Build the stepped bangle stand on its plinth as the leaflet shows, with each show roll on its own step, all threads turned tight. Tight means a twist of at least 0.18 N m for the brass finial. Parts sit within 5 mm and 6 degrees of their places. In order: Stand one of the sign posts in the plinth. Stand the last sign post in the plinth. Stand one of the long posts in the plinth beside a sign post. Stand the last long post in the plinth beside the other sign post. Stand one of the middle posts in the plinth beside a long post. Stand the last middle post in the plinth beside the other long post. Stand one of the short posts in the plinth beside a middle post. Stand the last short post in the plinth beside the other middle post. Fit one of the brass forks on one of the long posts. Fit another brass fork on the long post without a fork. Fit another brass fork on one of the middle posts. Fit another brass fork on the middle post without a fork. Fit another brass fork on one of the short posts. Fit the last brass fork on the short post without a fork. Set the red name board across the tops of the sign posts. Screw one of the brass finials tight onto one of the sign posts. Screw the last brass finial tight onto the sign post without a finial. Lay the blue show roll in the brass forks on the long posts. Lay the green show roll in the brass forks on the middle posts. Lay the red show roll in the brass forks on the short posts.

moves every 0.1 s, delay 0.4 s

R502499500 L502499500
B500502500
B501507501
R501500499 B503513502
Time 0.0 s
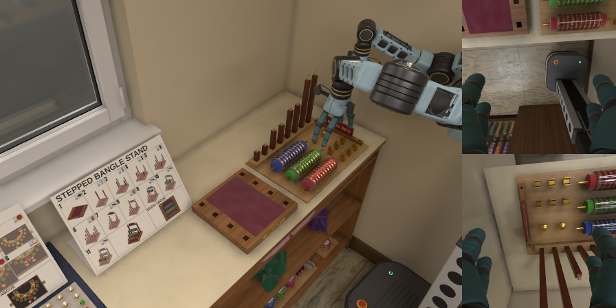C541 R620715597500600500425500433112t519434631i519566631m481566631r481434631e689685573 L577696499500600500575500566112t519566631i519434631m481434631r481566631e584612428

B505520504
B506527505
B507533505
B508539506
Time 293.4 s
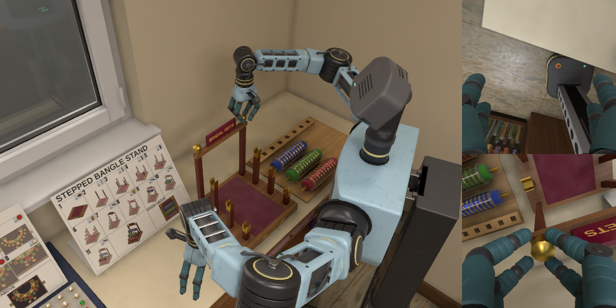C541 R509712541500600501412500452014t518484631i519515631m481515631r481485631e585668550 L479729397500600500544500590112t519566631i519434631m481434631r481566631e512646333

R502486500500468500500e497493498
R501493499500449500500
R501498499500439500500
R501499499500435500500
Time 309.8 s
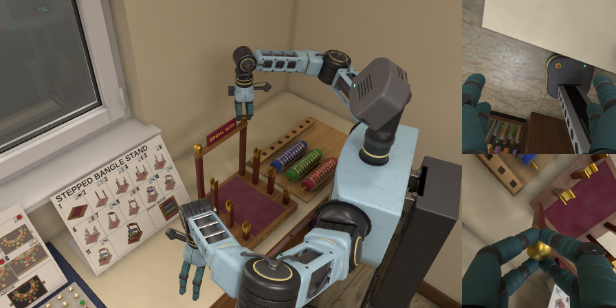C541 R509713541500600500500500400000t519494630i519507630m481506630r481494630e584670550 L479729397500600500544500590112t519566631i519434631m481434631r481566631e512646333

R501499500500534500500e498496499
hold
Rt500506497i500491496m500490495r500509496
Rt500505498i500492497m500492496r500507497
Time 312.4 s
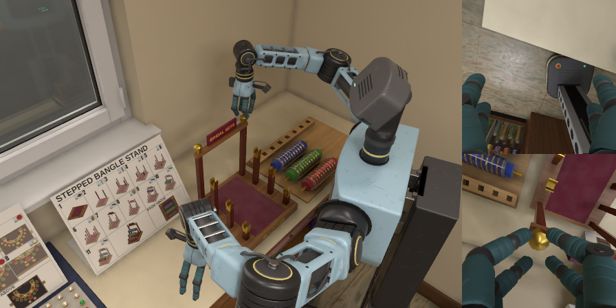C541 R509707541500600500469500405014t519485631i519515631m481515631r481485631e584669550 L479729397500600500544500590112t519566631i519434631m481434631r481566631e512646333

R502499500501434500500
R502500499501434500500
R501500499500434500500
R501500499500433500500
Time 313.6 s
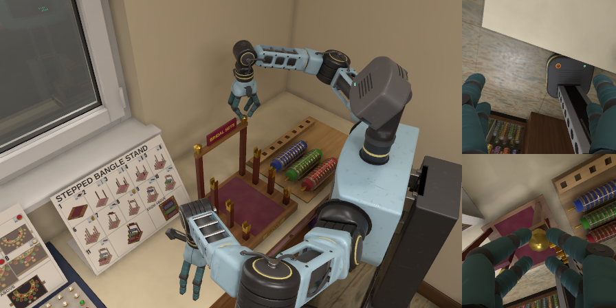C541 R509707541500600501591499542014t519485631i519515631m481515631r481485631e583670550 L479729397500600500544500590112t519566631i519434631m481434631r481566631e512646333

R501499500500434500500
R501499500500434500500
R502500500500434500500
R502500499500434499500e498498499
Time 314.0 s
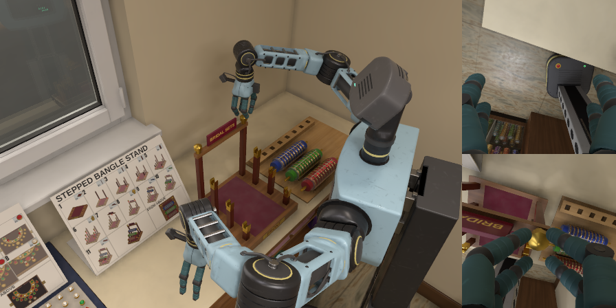C541 R509707541500600501536499593014t519485631i519515631m481515631r481485631e583670550 L479729397500600500544500590112t519566631i519434631m481434631r481566631e512646333

R502500499500433499500
R501501499500437500500
R501509500500455500500
R501517500500476500500
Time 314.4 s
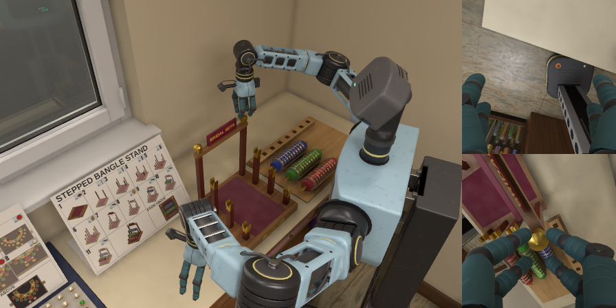C541 R509707541500600501461499592014t519485631i519515631m481515631r481485631e583671550 L479729397500600500544500590112t519566631i519434631m481434631r481566631e512646333

R501516500
hold
hold
hold
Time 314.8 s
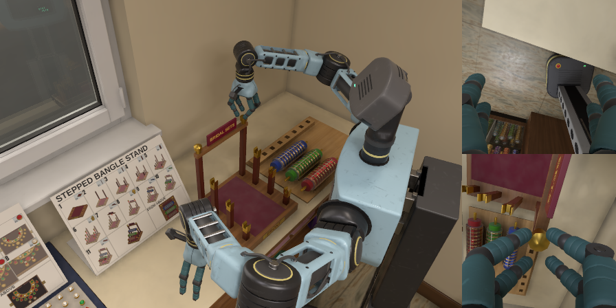C541 R509708541500600501410500544014t519485631i519515631m481515631r481485631e583671550 L479729397500600500544500590112t519566631i519434631m481434631r481566631e512646333

hold
Rt500505500i500494500m500494500r500505500
hold
Rt500506500i500494500m500494500r500505500
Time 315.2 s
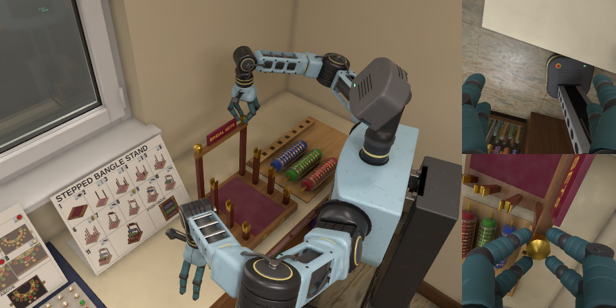C541 R509712541500600501407500537014t519485631i519515631m481515631r481485631e584673550 L479729397500600500544500590112t519566631i519434631m481434631r481566631e512646333

Rt500506500i500494500m500494500r500505500
Rt500501500i500499500m500494500r500505500
Rt500502499i500497499m500497499r500502499
Rt500506497i500491496m500491496r500508497
Rt500509496i500488495m500489494r500511495
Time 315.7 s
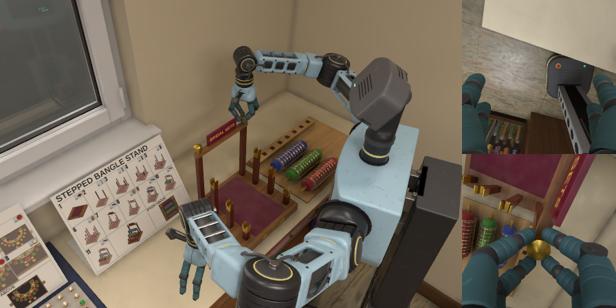C541 R509712541500600501407500537004t519490632i519510632m481510632r481489631e584673550 L479729397500600500544500590112t519566631i519434631m481434631r481566631e512646333

R501499500500503500500t500508497
R502499500500522500500
R502499500500543500500m500491496
R502499499500559501500
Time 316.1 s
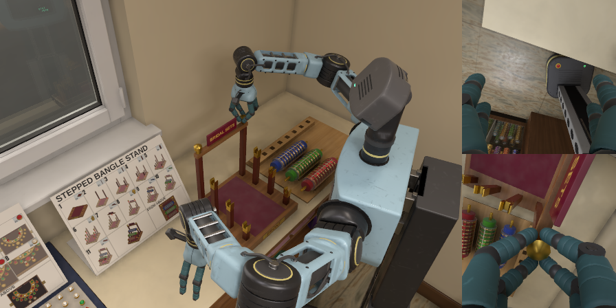C541 R509712541500600501407500537000t519492631i519508631m481507631r481492631e584673550 L479729397500600500544500590112t519566631i519434631m481434631r481566631e512646333

R501499500500565501500t499507497i500489495m500490495r500510495
R501499500500567501500i500488495m500488495r500511495
R501499500500568500500t499508497i500487494m500487494r500512494e498495499
R501499499500568500500
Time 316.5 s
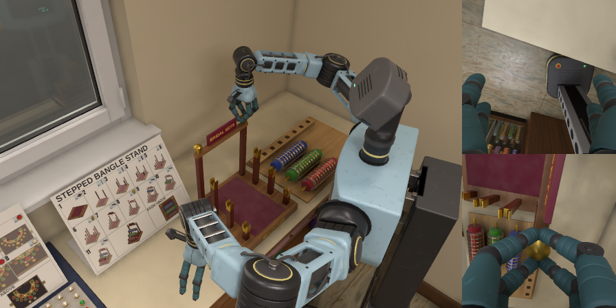C541 R509713541500600500422500563000t519494630i519507631m481506631r481493631e584673550 L479729397500600500544500590112t519566631i519434631m481434631r481566631e512646333

R501499499500568500500
R502499499500568501500
R502499500501568501500
R501499500501568500500
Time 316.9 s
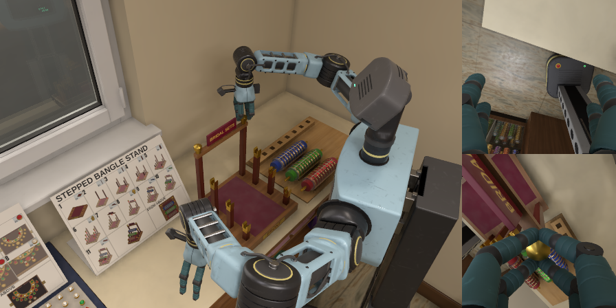C541 R509713541500600500488500599000t519494631i519506631m481506631r481493631e584673550 L479729397500600500544500590112t519566631i519434631m481434631r481566631e512646333

R501499499500568500500
R501499499500568500500
R501499499500568501500
R501499500500568501500
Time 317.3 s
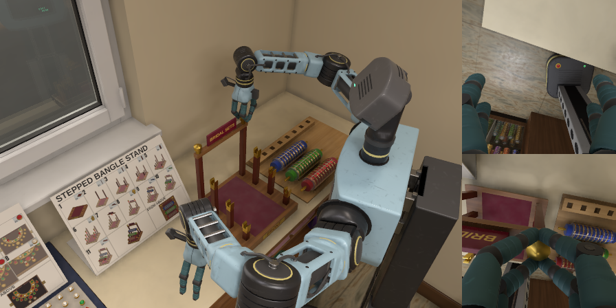C541 R509713541500600501562500578000t519494631i519506631m481506631r481493631e584672550 L479729397500600500544500590112t519566631i519434631m481434631r481566631e512646333

R501499500500568500500e498496499
R502499499500568500500
R502499499500568500500
R502499500500567500500
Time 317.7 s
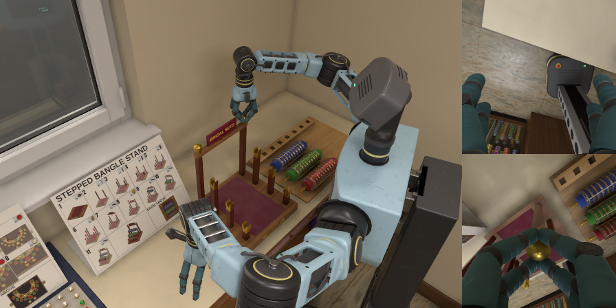C541 R509713541500600501599500510000t519494631i519506631m481506631r481493631e584672550 L479729397500600500544500590112t519566631i519434631m481434631r481566631e512646333

R501499500500568500500
R501499500500568500500
R501499500500568500500
R502499500500568501500
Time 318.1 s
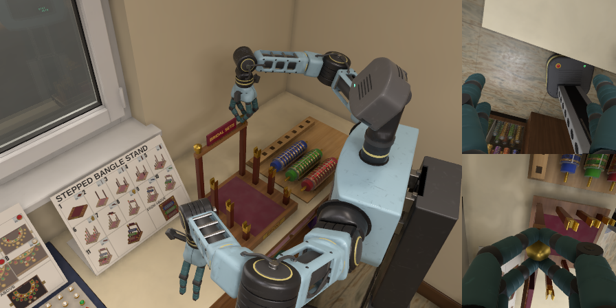C541 R509713541500600500577500437000t519494631i519506631m481506631r481493631e584672550 L479729397500600500544500590112t519566631i519434631m481434631r481566631e512646333

R502499500500564501500e501496500
R502499500500546500500t500507497i500489495m500489495r500510496
R502499500500525500500t500506497i500491496m500490495r500508496
Rt500507497i500490495m500488495r500509496
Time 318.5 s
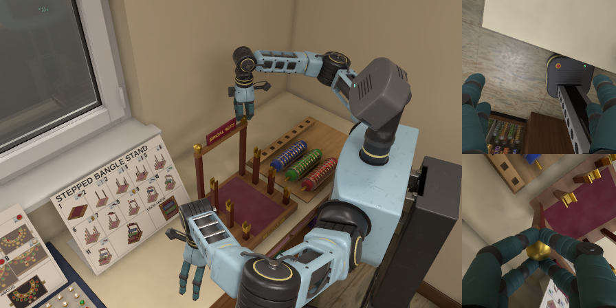C541 R509713541500600500510500400000t519494631i519506631m481506631r481493630e584672550 L479729397500600500544500590112t519566631i519434631m481434631r481566631e512646333

Rt499508496i500489494m500487493r500510495
Rt499509496i500488494m500486493
hold
R501498500500510500500
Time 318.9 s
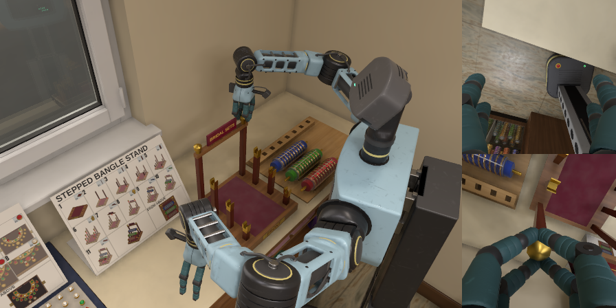C541 R509713541500600501461501408000t519493631i519505631m481507631r481495630e584671550 L479729397500600500544500590112t519566631i519434631m481434631r481566631e512646333

R501498500500526500500
R501498500500541500500
R502499499500549500500
R502499499500543500500
R502498499500527501500
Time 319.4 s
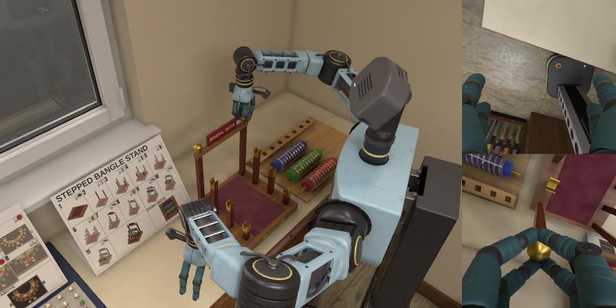C541 R509713541500600500459500409000t519493631i519505630m481507631r481495630e584671550 L479729397500600500544500590112t519566631i519434631m481434631r481566631e512646333

R501498500
hold
R501498500500502500500
hold
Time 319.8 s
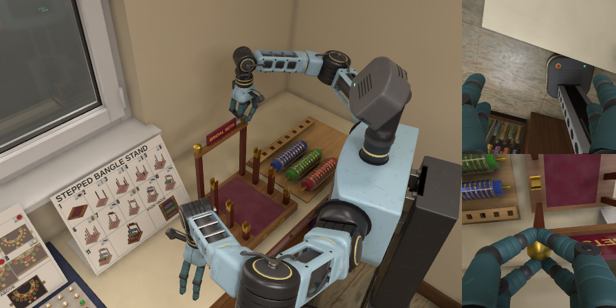C541 R509713541500600500421501439000t519492631i519503630m481508631r481497629e584671550 L479729397500600500544500590112t519566631i519434631m481434631r481566631e512646333

hold
Ri500491495
Rt500505497i500497497m500490495r500502498
Rt500496499i500507500m500501498r500491501
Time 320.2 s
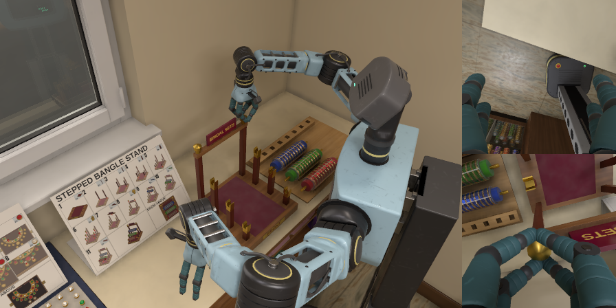C541 R509713541500600500415500447000t519492631i519503630m481509632r481498629e584671550 L479729397500600500544500590112t519566631i519434631m481434631r481566631e512646333

Rt500490500i500515501m500509499r500484502
Ri500517502m500509500r500482503
Ri500519502r500480503
Ri500515501
Rt500499500i500504500r500497500
Ri500499500r500502500
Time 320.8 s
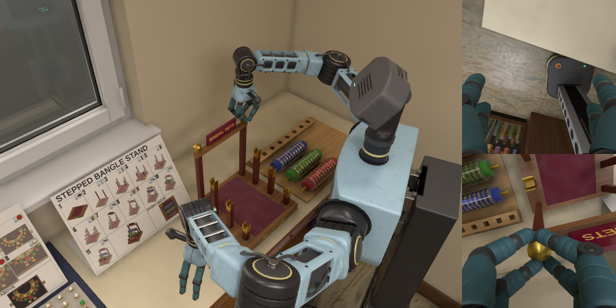C541 R509713541500600500415500447004t519486631i519506629m481513631r481493629e584671550 L479729397500600500544500590112t519566631i519434631m481434631r481566631e512646333

Ri500496500
hold
hold
hold
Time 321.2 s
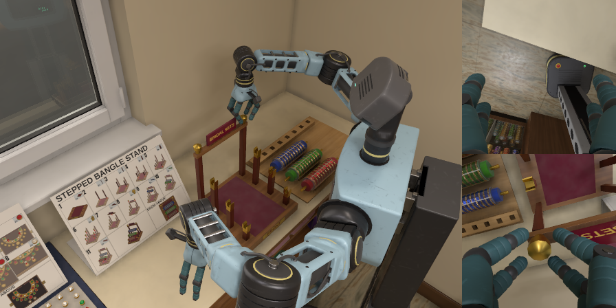C541 R509712541500600500415500448024t519482631i519522631m481518631r481479631e584671550 L479729397500600500544500590112t519566631i519434631m481434631r481566631e512646333

hold
R501489499
R501478499
R502469499
R502468499
